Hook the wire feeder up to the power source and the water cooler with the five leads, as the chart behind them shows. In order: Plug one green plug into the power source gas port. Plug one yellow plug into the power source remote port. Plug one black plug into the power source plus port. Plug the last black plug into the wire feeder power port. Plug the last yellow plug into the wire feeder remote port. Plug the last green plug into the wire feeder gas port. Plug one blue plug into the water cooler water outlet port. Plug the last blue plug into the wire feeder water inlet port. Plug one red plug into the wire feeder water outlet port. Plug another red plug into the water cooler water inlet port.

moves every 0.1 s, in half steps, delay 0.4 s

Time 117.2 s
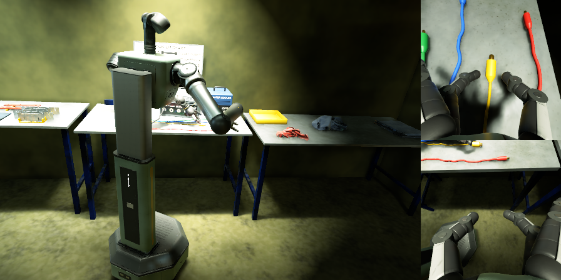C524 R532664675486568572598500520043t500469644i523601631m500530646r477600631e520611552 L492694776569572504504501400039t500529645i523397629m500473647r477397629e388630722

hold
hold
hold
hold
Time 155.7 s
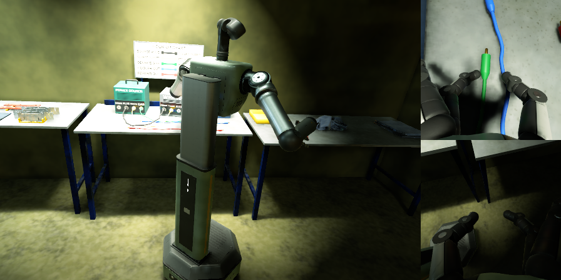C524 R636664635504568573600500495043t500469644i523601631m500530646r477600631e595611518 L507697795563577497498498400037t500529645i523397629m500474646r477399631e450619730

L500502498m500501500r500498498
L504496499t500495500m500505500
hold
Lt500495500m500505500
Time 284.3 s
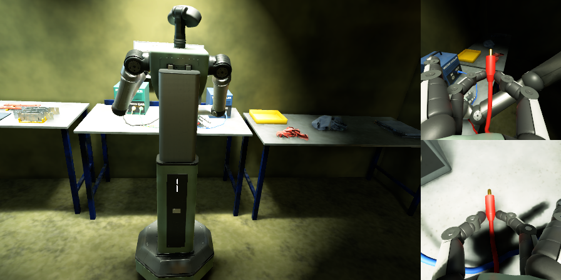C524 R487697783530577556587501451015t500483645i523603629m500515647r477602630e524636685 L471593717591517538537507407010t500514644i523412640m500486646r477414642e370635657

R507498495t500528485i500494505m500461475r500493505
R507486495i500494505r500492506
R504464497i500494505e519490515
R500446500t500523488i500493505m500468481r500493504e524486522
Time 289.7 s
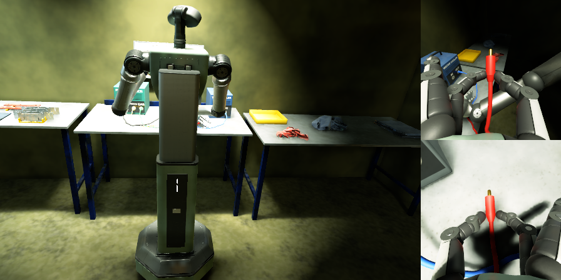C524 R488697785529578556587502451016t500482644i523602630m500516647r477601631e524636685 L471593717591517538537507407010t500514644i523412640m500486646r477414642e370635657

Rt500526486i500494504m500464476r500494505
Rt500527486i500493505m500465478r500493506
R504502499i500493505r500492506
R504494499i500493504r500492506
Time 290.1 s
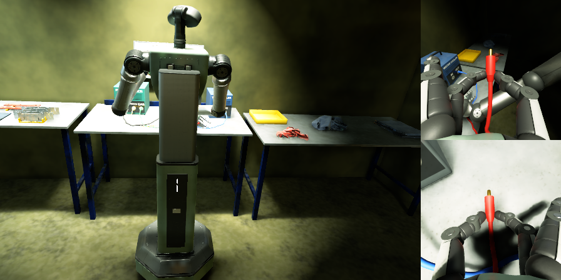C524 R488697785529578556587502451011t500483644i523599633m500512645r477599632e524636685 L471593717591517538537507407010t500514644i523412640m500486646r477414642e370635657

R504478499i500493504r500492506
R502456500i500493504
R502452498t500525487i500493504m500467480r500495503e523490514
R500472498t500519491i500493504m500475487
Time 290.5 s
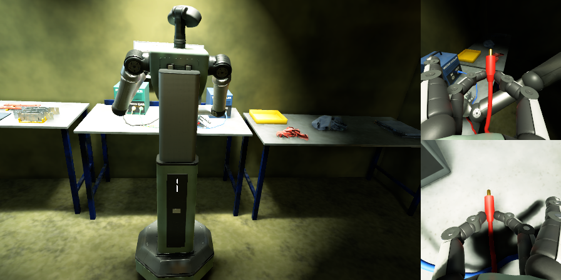C524 R488697784530578555587501451010t500484644i523591638m500512645r477597634e524636685 L471593717591517538537507407010t500514644i523412640m500486646r477414642e370635657

Rt500513495i500493503m500483493r500497502
R500498498t500512496i500494503m500485494r500496502
Ri500497501m500484493
Rr500499501
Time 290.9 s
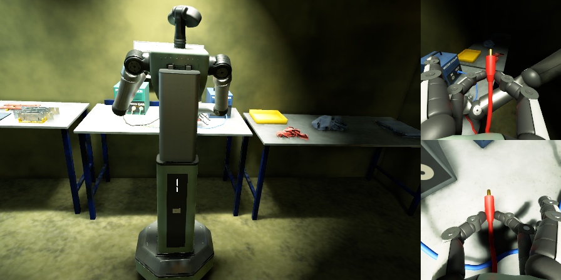C524 R489689785530578556587502451010t500484644i523582643m500512645r477588641e528635687 L471593717591517538537507407010t500514644i523412640m500486646r477414642e370635657

Rr500498501
hold
Rt500513495i500501500r500503498
hold
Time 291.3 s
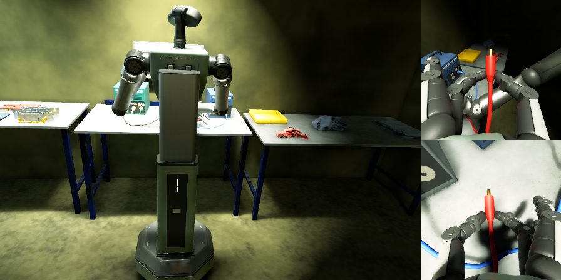C524 R489689785529578555587502451011t500484644i523577646m500513646r477584643e528635687 L471593717591517538537507407010t500514644i523412640m500486646r477414642e370635657

hold
R527492506499488494500
R555484511498476488500 L502500500
R567482513498470488500t500514494m500481491 L510506509498496502500
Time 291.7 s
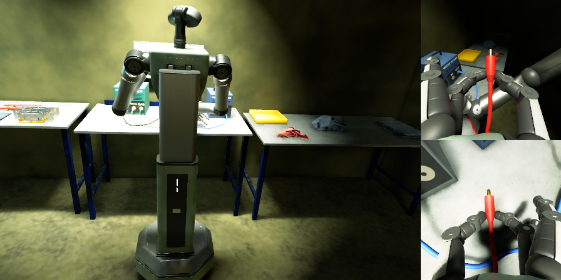C524 R489689785529578556587502451011t500484645i523577645m500513646r477582644e528635687 L471593717591517538537507407010t500514644i523412640m500486646r477414642e370635657

R567484513498470488500t500512495m500483493 L518514521499490504500
R565484513498472486500t500515493m500479490 L519516527499488504500
R563484514498470486500t500514494m500481491e546500472 L517516528497488505500
R561484514498470488500t500513494m500483492e542500471 L515516528497488505500
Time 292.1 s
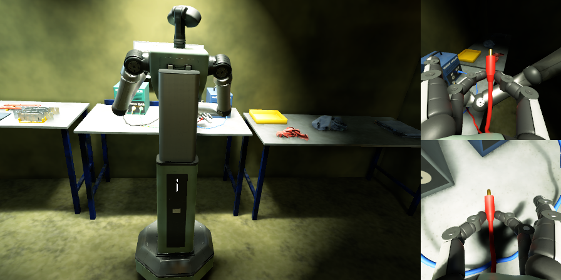C524 R496688787527577558592496462011t500484645i523578645m500513646r477587641e533635685 L471593718591517538537507408010t500514644i523412640m500486646r477414642e370635657

R563482514498472488500t500514494m500481491 L515516528497488507500
R563482512498472488500t500512495m500483493 L516516526497488507500
R561486514498472488500 L517514528499488504500e537510504
R553490524498474488500 L517514528499488504500
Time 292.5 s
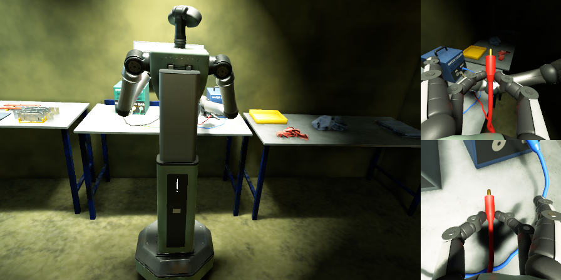C524 R512684791521575563598485486011t500484644i523578645m500513646r477587641e547636677 L475598725586522546546506411010t500514644i523412640m500486646r477414642e376637659

R542498535498476490500 L514516526497488505500
R524506545499482492500 L515516528497488505500
R508512549499488494500t500514494m500481491 L513516530499488504500
R499510545t500516493m500477489 L515516528499488504500
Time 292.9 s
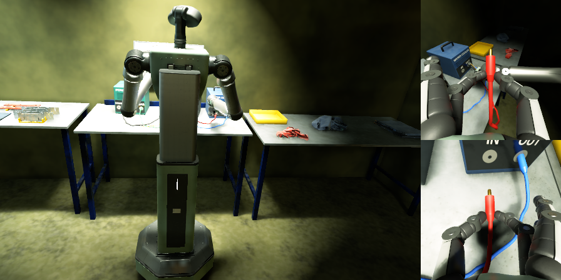C524 R523682794515574565597477504011t500484644i523578645m500513646r477587641e551636673 L478601731582525552552506415010t500514644i523412640m500486646r477414642e382638661

R498502535500496498500t500519491m500473486e488486538 L512514522499490504500
R497498519t500521489m500470483 L508508511499494504500
R499496504t500519491m500474486
Rt500513494i500498500m500482492r500501499 L497498496500498500500
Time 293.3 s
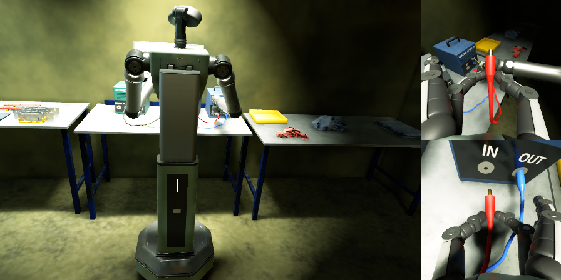C524 R528684804512574566595471516011t500484644i523578645m500513646r477587641e550634679 L482605738576529558559507420010t500514644i523412640m500486646r477414642e389640661

Rt500512495i500499500m500484493
hold
Ri500501500
hold
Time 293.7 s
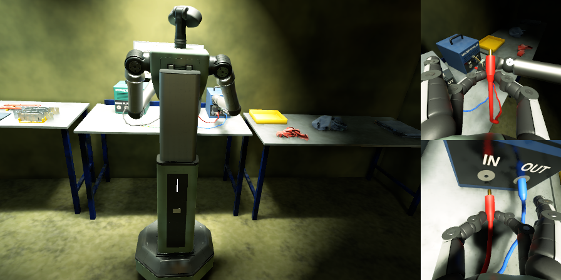C524 R528684808511574566594471517010t500485644i523577645m500512646r477587642e549632683 L484607741573531561562507422010t500514644i523412640m500486646r477414642e392641661

R498498498
hold
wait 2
R493496509502498500500
R488496522502496500500
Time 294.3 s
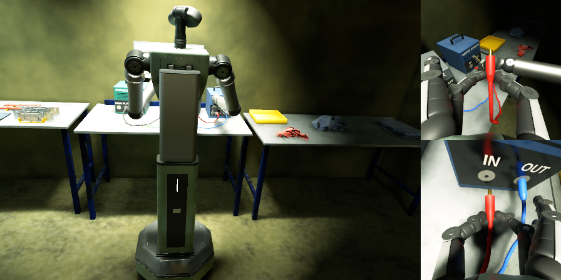C524 R528684808511574566594471517011t500484644i523577645m500513646r477583643e549632683 L483607741573531561563507422010t500514644i523412640m500486646r477414642e393641661

R490496524
R493496517
hold
hold
hold
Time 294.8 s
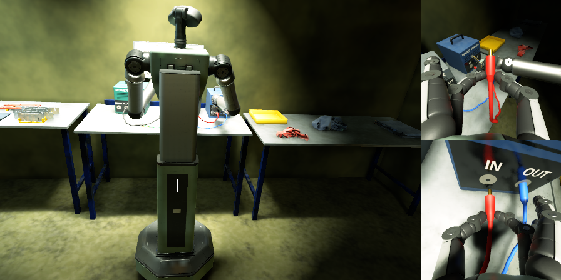C524 R526684812510574567594471518011t500484644i523577645m500513646r477583643e546631687 L484607741573531561563507422010t500514644i523412640m500486646r477414642e393641661

Lt500474486m500539476
R500498500
R499498504
R499498506498500500500
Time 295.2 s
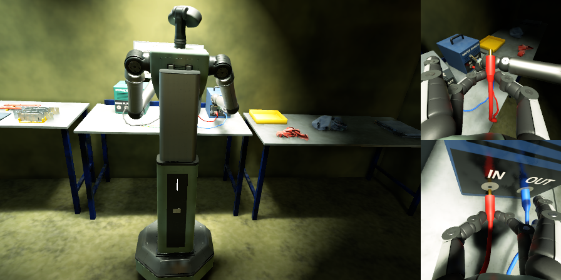C524 R526684813510574567594471518011t500484644i523577645m500513646r477583643e546631688 L483607741573531561563507422010t500514644i523412640m500486646r477414642e393641661

R499498508
R497498509
hold
hold
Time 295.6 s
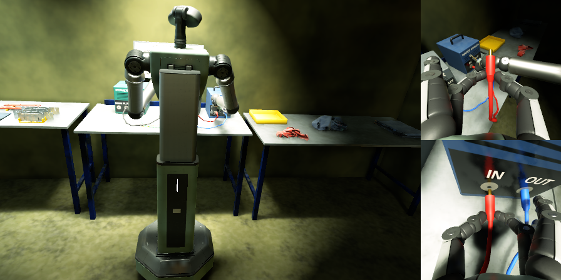C524 R526684814510574567594471518011t500484644i523577645m500513646r477583643e545630689 L483607741573531561563507422010t500514644i523412640m500486646r477414642e393641661

hold
hold
R497498509
R495498517
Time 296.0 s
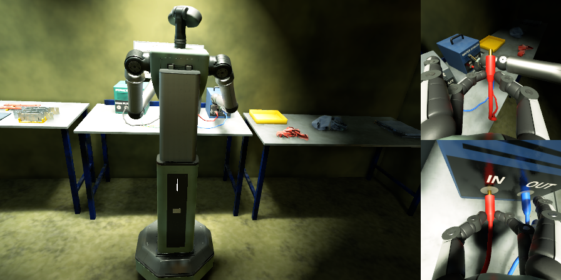C524 R526684816510574566594471518011t500484644i523577645m500513646r477583643e544630690 L483607741573531561563507422010t500514644i523412640m500486646r477414642e393641661

R493496521t500513494m500481491r500505497
R496496523t500516493i500501500m500477489
R497494521t500519491m500473486
Rt500520490m500469482
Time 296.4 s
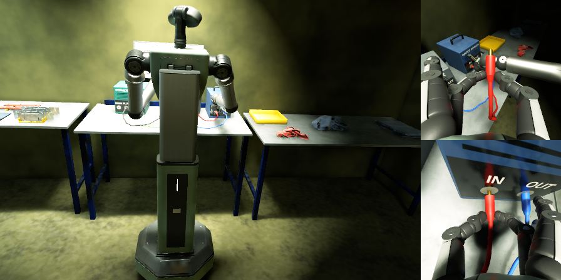C524 R525684817510574566594471518011t500484644i523577645m500513646r477583643e543629692 L484607741573531561563507422010t500514644i523412640m500486646r477414642e393641661

Rt500523489m500466479
R498496511t500525487i500500499m500463476
hold
hold
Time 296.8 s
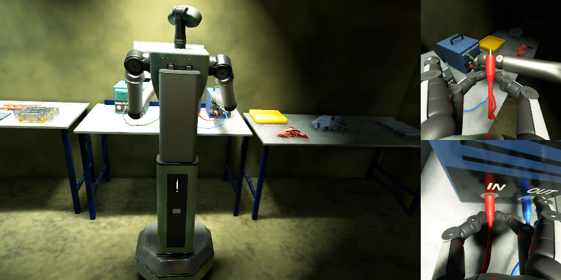C524 R525684819510575566594471519010t500484644i523578645m500512646r477587641e542628694 L483607740573531561563507422010t500514644i523412640m500486646r477414642e393641661

hold
hold
hold
R500496500
R500496490
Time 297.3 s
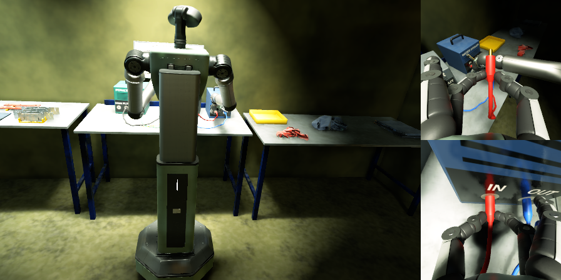C524 R525685819510575566594471519010t500485644i523578644m500512645r477588641e542628694 L483607741573531561563507422010t500514644i523412640m500486646r477414642e393641661

R500496490
Rt500523489i500499501m500466480
Rt500524488m500465478
Rt500525487m500463476
hold
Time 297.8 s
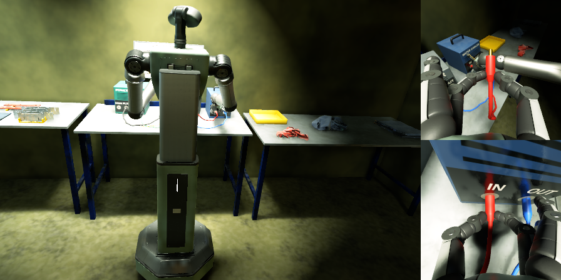C524 R525684819510574566594471518010t500485644i523578644m500512645r477588641e543629693 L483607742573531561563507422010t500514644i523412640m500486646r477414642e392641661

R501498494t500521490m500468481
R499498496t500509497m500486494
R498498498t500499500m500500501
R498496498m500501500
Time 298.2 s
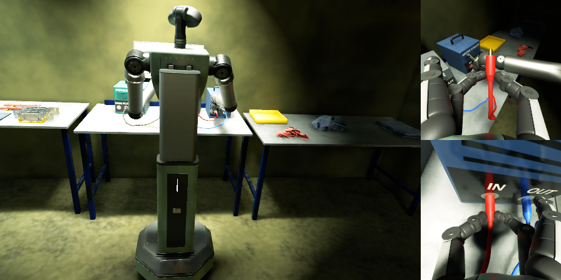C524 R525684819510574566594471518009t500485644i523577645m500512645r477588641e543629692 L483607741573531561563507422010t500514644i523412640m500486646r477414642e393641661

hold
Rt500500499m500500499
Rt500498499m500502499
Rt500494500i500506497m500507500r500503498
Rt500488500i500514492m500512500r500506496
